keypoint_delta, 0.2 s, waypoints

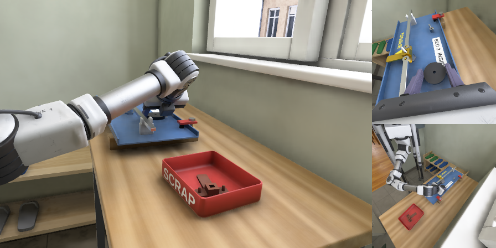R -77 197 749, -30 62 72, 92 0 38, 53. Camera 213, 1 29 96, 100 -5 0

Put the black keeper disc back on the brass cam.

R500499500509501505490501497
